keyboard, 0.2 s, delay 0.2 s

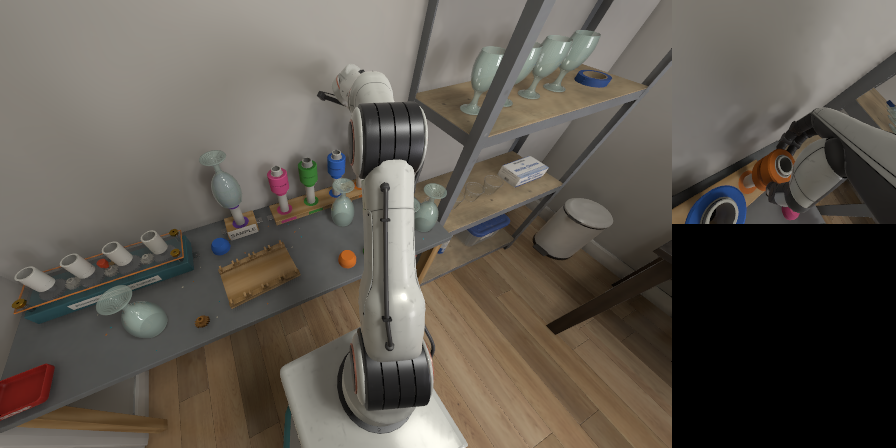R 101 551 845, 1 100 -3, 57 2 82, 58, tips 22 25 177, 34 103 178, 9 105 178, -15 61 79, -31 59 72. Base. Camera 763, 0 76 64, 100 0 0

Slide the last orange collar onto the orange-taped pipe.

> x15 thumb 0 -4 1 index 1 3 1 middle -1 2 0
